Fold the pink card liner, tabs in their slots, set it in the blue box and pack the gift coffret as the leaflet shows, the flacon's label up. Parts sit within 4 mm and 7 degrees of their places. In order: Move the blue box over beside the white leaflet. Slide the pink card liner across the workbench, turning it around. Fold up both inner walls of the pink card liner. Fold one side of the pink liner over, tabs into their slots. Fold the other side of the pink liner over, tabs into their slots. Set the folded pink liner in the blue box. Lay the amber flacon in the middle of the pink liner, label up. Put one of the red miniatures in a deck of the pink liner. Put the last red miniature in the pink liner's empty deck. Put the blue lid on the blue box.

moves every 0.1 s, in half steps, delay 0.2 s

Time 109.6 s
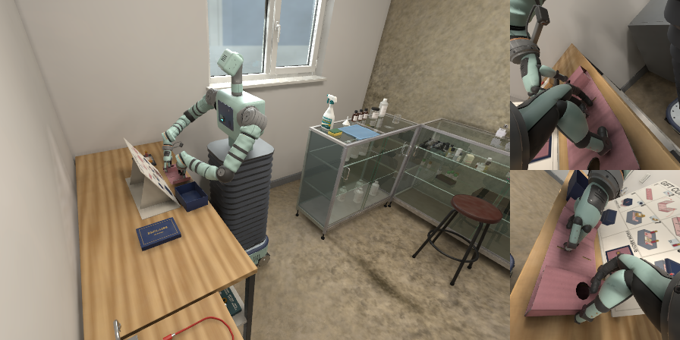C531 R372710592500600499498499400038t507496604i516527583m504566605e388655684 L397715576501600499556498417029t513489590i513432592m505464562e469669518

R497502503502510501500 Li499497502
R497502503502510501500
R497502503500510500500i501500501
R494502504500510500500i501500502
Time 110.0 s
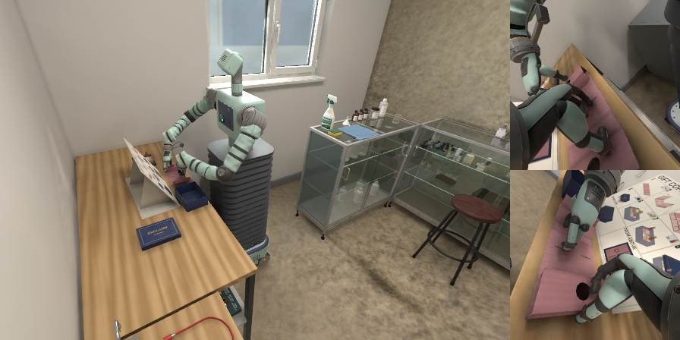C531 R372710592500600500493500400038t506496604i516527583m504566605e389655685 L397715576501600499556498417029t513489590i513432591m505464562e469669518

Ri501501503
R497502503499506502500i501501503
R497504503499506502500i500502503
hold
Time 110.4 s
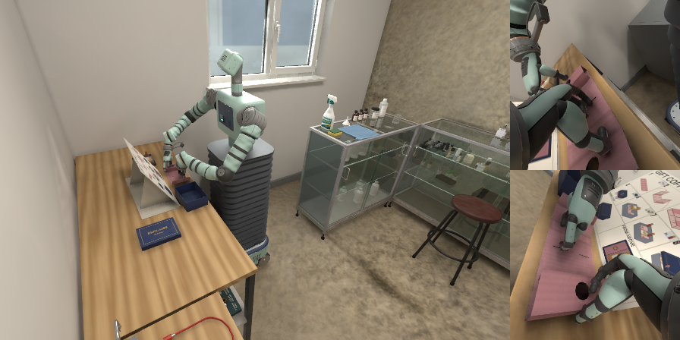C531 R372710592500600500489500401038t507496604i517526584m504566605e390656685 L397715576501600499556498417029t513489590i513431591m505464562e469669518

Li500499502
R497504503500504500500
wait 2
R497502503499494502500
R499502504499482502500
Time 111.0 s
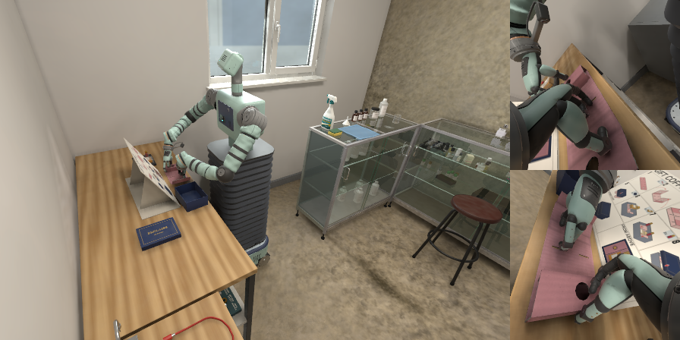C531 R372710592501600500488500401038t507496604i517526585m505566605e390656685 L397715576501600499556498417029t513489590i513431591m505464562e469669518

R499500502500474500500 Li500499503
R501498503500468500500i499501498
R503496503500466500500t501504501i499501497m500495498 Li500499503
R504492501500466500500t498503500i499501496m500494497 L503504499
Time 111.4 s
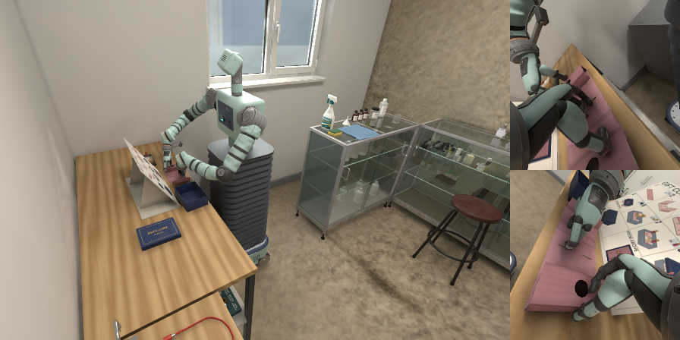C531 R372710592500600500508500400036t513497605i517527585m503564605e386652684 L397715576501600499556498417028t513489590i513432591m505464562e469669518

R504472501500472500500t500501500i499500499m500496498 L503482499498502499500
R504454501497484501500t501500500i500500501m500497499 L503456497498506499500
R503466503496500501500i501499502 L505448491i500500499
R503486503 L507470492i500501498
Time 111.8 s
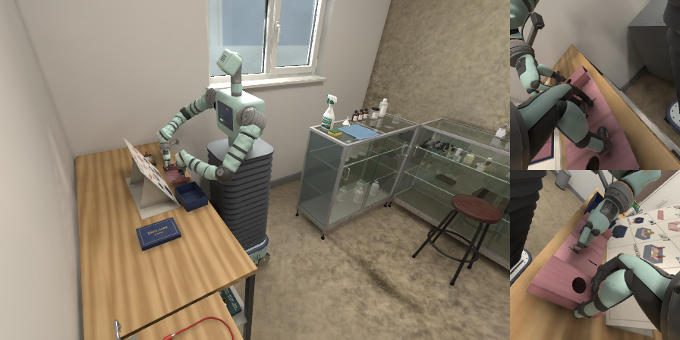C531 R372705593500600499527499404033t513499605i515528582m503560603e382648684 L396711576501600498554498416029t513489590i513431594m505464562e467667516

L505490497
Li500501499
L503496499
R501496503498506499500 L507480492
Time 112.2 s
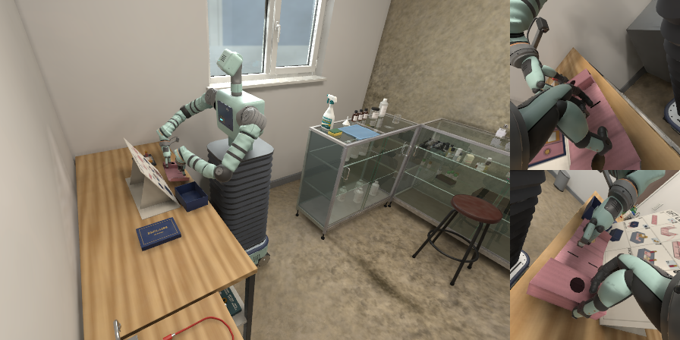C531 R372704593500600498525498403032t513499605i517527584m503560603e383647685 L397707575501600498554497416029t513489590i513432592m505464562e467666514

R502492507494516500500 L513456479502502501500
R503492511491526501500 L527454456509502505500
R504494512489532501500 L543470432517502512500
R504494512487534500500 L546484431521502513500
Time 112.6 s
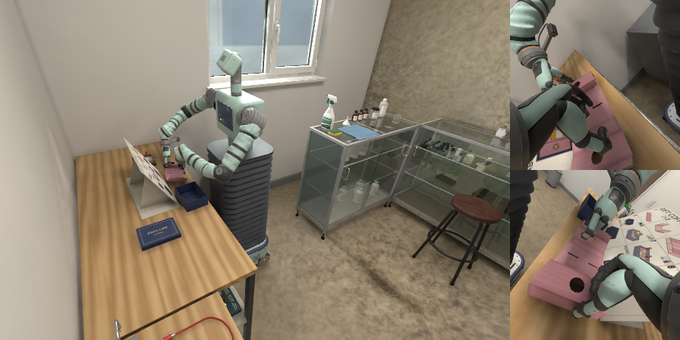C531 R371703595500600494514494401032t513499605i517527584m503560603e385647689 L400701570500600500553500415028t513489590i513432592m505464562e470663508

R504496512487534500500 L537492445518500510500
R502498513489534501500 L523496468511500506500
R499498515489532501500 L508498488
R500496513489528501500
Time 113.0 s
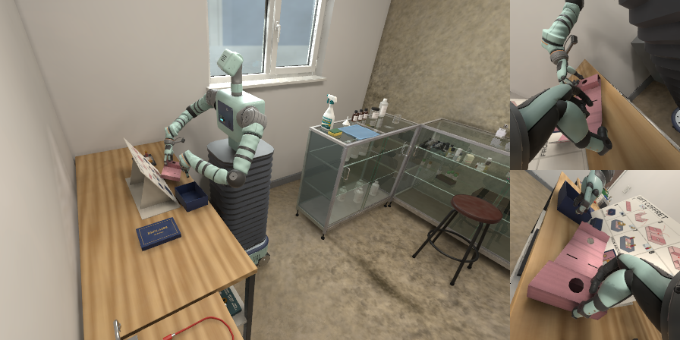C531 R372702597497599486488486402032t513499605i517527584m503560603e393650696 L407698558492599513552515416028t513489590i513432592m505464562e485664500

R501496511491524501500 L500498500500500500500
R502498507496514501500
hold
hold
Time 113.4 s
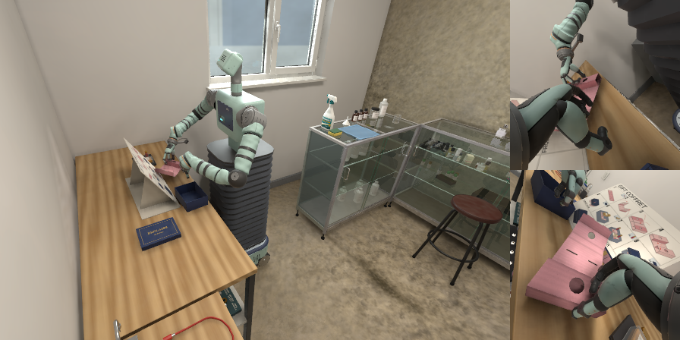C531 R371702599494598480471479406033t513498605i517527584m503560603e401655699 L407698558492599513552516416028t513489590i513432592m505464562e486664500

hold
L502498501
hold
L504498501
R503496499 L503500503
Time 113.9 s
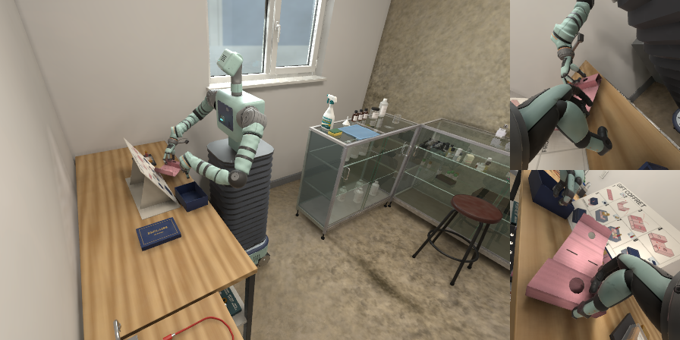C531 R371702599494598480471479406033t513498605i517527584m503560603e402655699 L407698558492599513552515416028t513489590i513432592m505464562e486664500

hold
hold
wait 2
Rt500499500m500501500
Ri500501500
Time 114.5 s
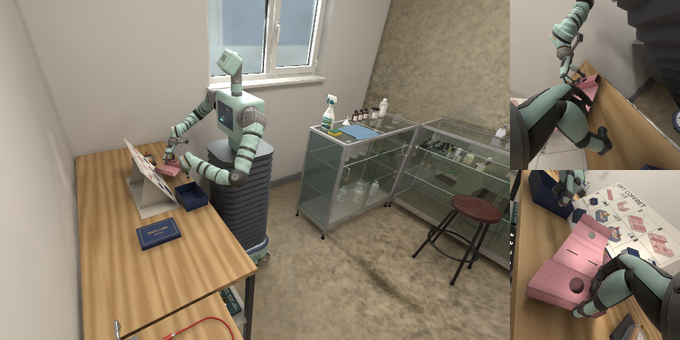C531 R371702599494598480471479406033t513498605i517527584m503560603e402655699 L407699558492599513552515416028t513489590i513432592m505464562e486664500

Rt500498500i500502501m500502500
Rt500496499i501508507m500506501
Rt500494499i501525518m500517502
Rt500494498i503538521m500519503
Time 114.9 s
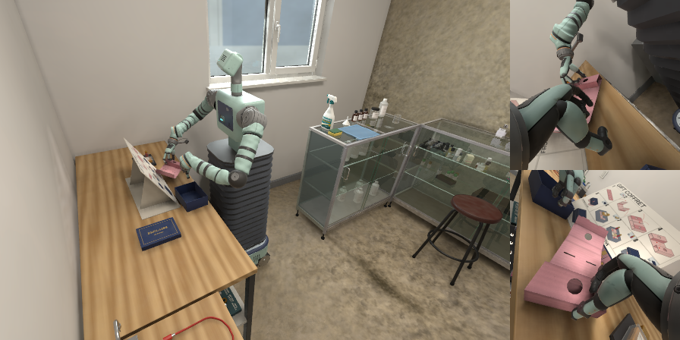C531 R371702599494598480471479406038t513496605i516530586m503562603e402655699 L407699558492599513552515416028t513489590i513432592m505464562e486664500

Ri501547514m500518501
Ri499537504m500513500
Ri498521499m500509500 Lt500501501i500499502m500500501
Rt500499500 Lt501505508i500493509m499498513
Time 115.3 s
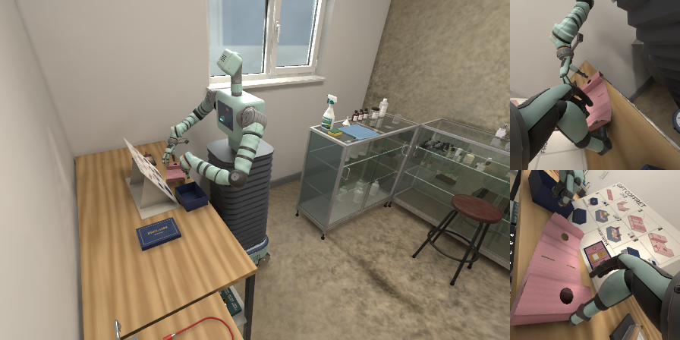C531 R371702599494598480471479406078t513491603i519578607m503584605e402655699 L407699558492599513552515416028t513489590i513432592m505464562e486664500

Ri499505499 Lt501512513i502485513m499485532
Lt500518511i503484510m498458540
Lt500516506i505489504m499451529
Li502497501m499466512
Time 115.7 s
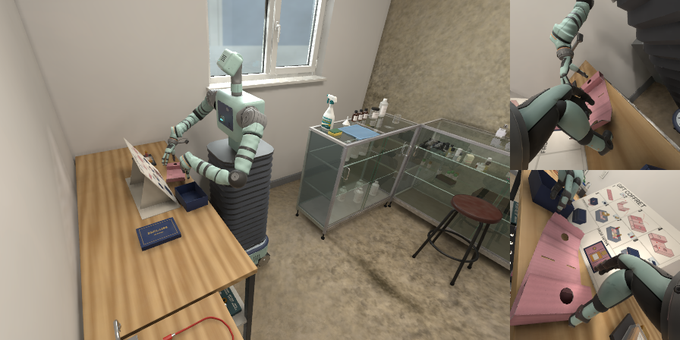C531 R371702599494598480471479406081t513490603i518587605m503589606e402655699 L407699558492599513552515416053t514500602i514417604m504451593e486664500

Ri500502499 Lt499504500i502497500m500481501
Lt499502499m500491499
Lm500494500
R504498506500506500500t500504501i500497500m500496499 L497502501501500503500t500496501i501504500m500503500
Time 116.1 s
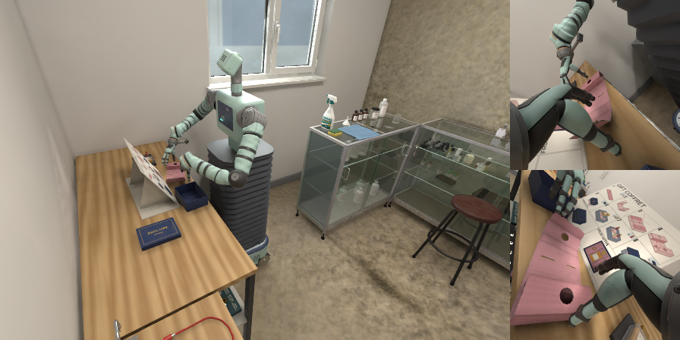C531 R371702599494598480471479406081t513490603i517586605m503589606e402655699 L407699558492599513552515416081t513510603i517413605m503413605e486664500

R513498519500520500500t500509501i500492500m500491499 L481512506504500512500t500491502i500504501m500504500e503522524
R518498529499532502500t500511501i500491500m500489500 L476516509505500516500t500498501i500499500m500501500
R518500533499536502500t500513500m500488500 L487508506t500497501i500499499m501500500
R516502528499530502500t499504500i500499499m500495500 L499498502501500504500t500485502i500506501m500507500
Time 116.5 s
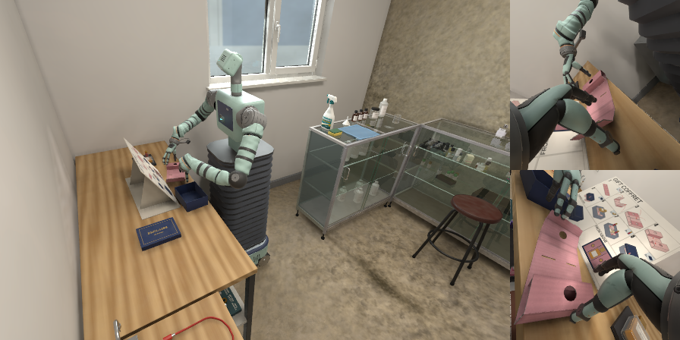C531 R373702603491598481459479411069t513497605i517578606m503581605e410659701 L403701559485598516550521416076t513505605i518419607m503415605e486667504

R508506515499516502500t499505500i500498500m500495500 L503498499t500501500i500497499m500501500
R503508503t500503500i501500500m500499500 Lt500498500i500497499m500501500
R501510498t501515499i500493500m500495500 Lt500507498i500493498
R501510498t500501500i500498500m500499500
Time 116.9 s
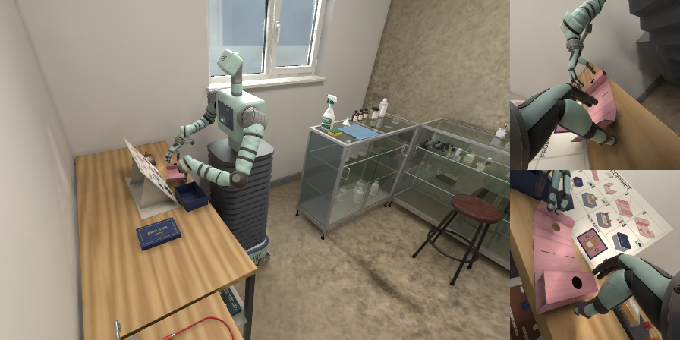C531 R375704607488598482447478418058t512505605i517575606m503574605e420664702 L403702560483597516550522416071t513501606i517420607m503417605e486668504

R503508499t500510500i500493500m500495500 L502496501
R504506499t500494500i500501500m500501500 L492502504503500505500
R506504496 L471520511506502519500
R504504495 L459528522511502529500
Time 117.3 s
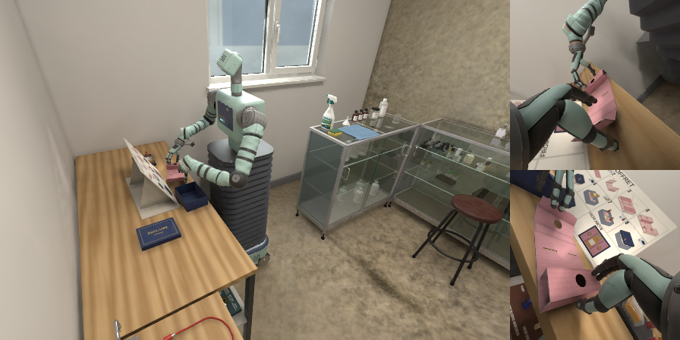C531 R375706606488598482447478418045t513512605i518570606m503571605e421665701 L402702560482597517550524417074t513505604i517420607m504416605e486668505

R501504496t500497500 L467518537517502531500
R503506499 L481506544520504528500
R503508499 L491500541518504521500
R502508501 L494498536514504515500
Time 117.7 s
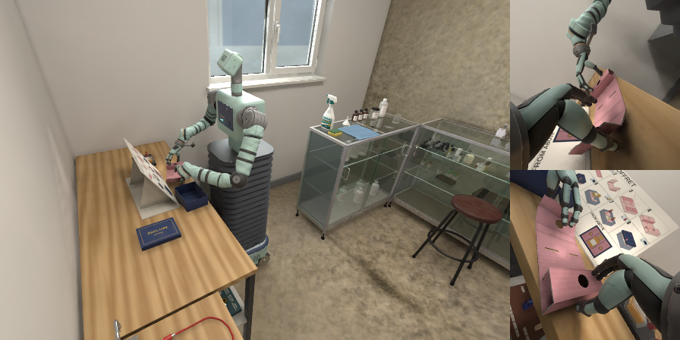C531 R375707606488598482447478418054t513506604i518572606m503572604e421666700 L394706567463588529541543419074t513505604i517420607m504416605e487675515

L495498528508502509500
Rm501501502 L494496519t500499501
R501508498503500497500 L495490515
L496484511
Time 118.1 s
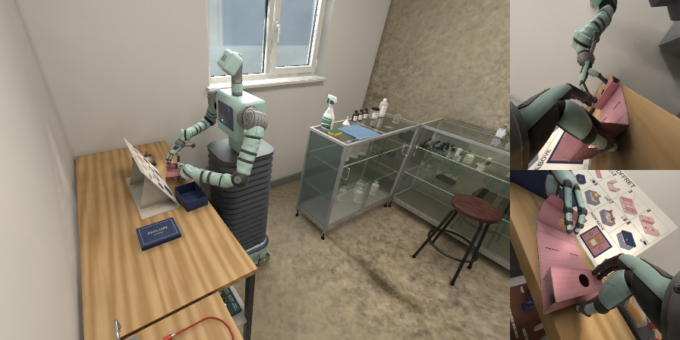C531 R375707606487597481447477418055t513506605i517573606m503573604e422666700 L392706574457583535536551422075t513506604i517420607m504416605e487677520

Rm501501502 L497482509
Ri501499499 L496478511t500497501
L495478515
L494482519t501496501
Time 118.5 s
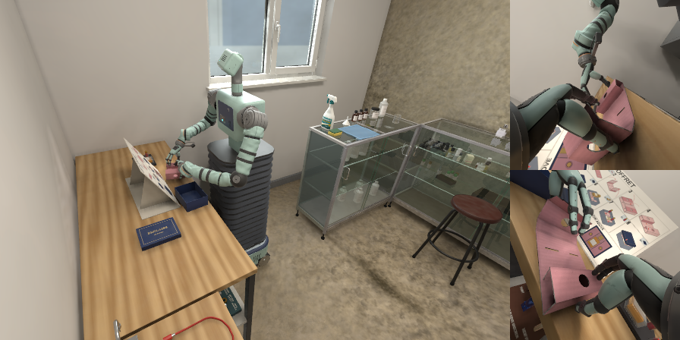C531 R375707606487597481447477418054t513506605i518573605m503572604e422666700 L392703577457583535536551422077t512507604i517420607m504416605e485677520

Ri500501500m502501502 L495484522t501495501
L496490513t501495500
Rm502501503 L501498492
L507506473
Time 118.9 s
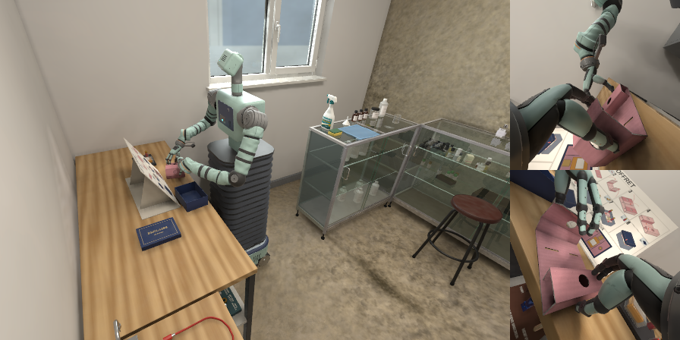C531 R375707606487597481447477419054t513506605i518573605m504573605e422666700 L390700581457583535536551422074t513505605i517420607m504416605e483677521

L511516468
L508524475
Rm501502502 L501524492t500501500
L497520509500502500500t500502500
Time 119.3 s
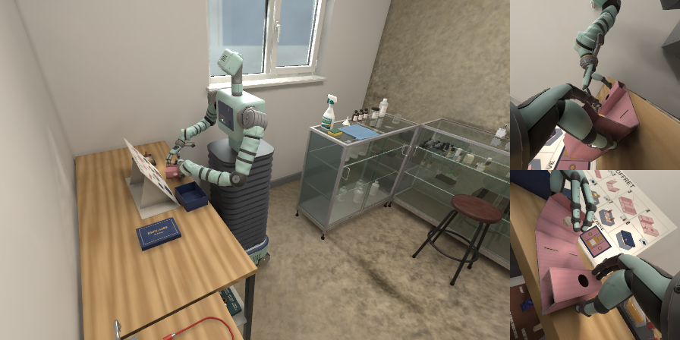C531 R375707606487597481447477419054t513506605i518573605m504572606e422666700 L392703575457583535536551422072t513502604i517420607m504416605e486677519

L496508518500508500500t500503500
L498496518500514500500
R501510498m501502501 L499486515500516500500t500501500
L500480513502518501500
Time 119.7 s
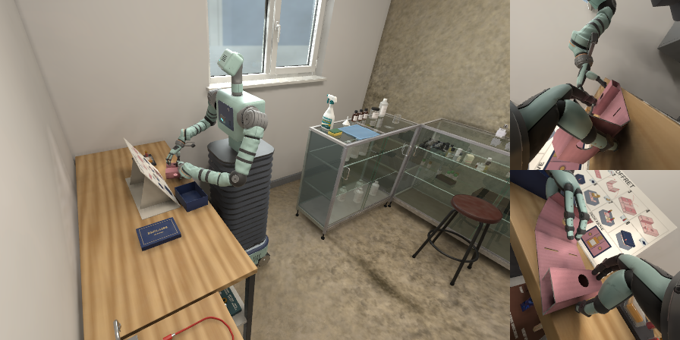C531 R375707606487597481447477419054t513506605i518573605m504573606e422666700 L392706579459583537531551420076t513506604i517419607m504416605e483677521

L500480513506520502500
L499482515509520503500
L499486515513518504500t499497501
L502490513515516505500
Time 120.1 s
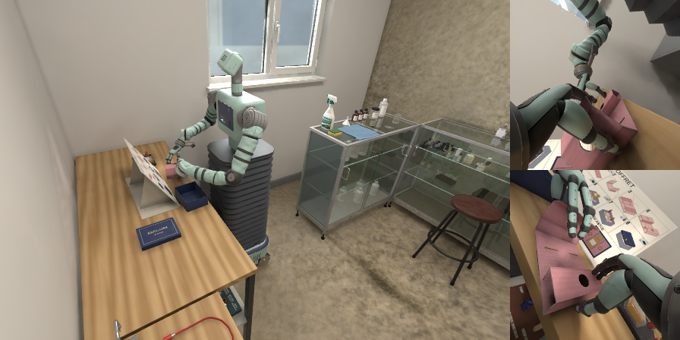C531 R375707606487597481447477419054t513506605i518573605m504573605e422666700 L392702582464581546518555418078t513508604i517419607m504416605e478675521

L501494511517514506500t499495502
Rm500502501 L499498508515510505500t500494502
Lt500493502
L499498502
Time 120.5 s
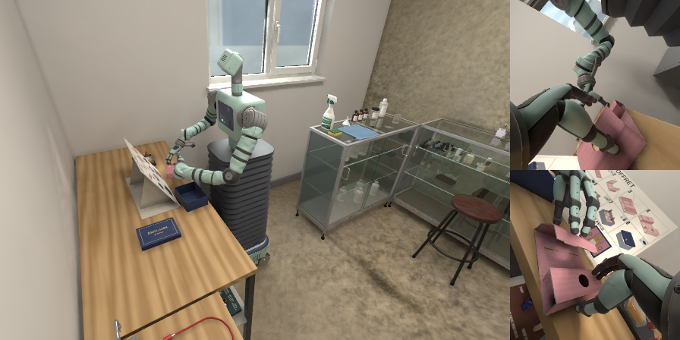C531 R375707606487597481447477419054t513506605i518573605m504573605e422666700 L392701585466574559508564424078t513508604i517419607m504416605e475675525

hold
Lt499496500
Rm501501502
hold
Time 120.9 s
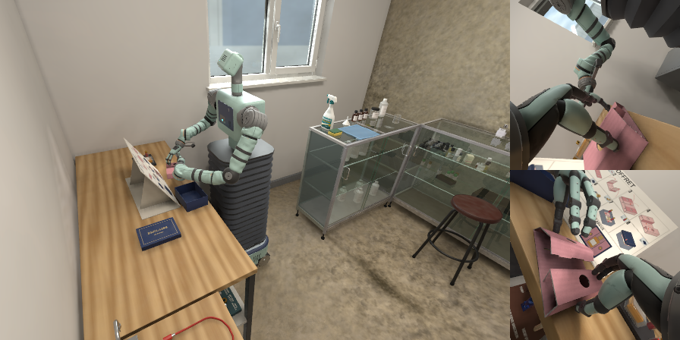C531 R375707606487597481447477418055t513506605i518573605m503573605e421666700 L392701586466573559507565424074t513504605i517419607m504416605e475675525

Li501494498m500510500
Li501506501m500518500
Lt500498500i502521502
Li502521502
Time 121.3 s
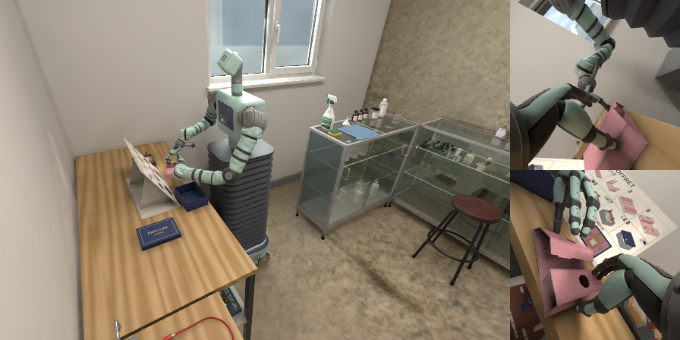C531 R375707606487597481447477419055t513506605i518573605m503573605e421666700 L392701586466573559508565424068t512503605i518419607m504425606e475675525

Li500521500
Rm501500502 Li499513499
Li499510498
Li500506498
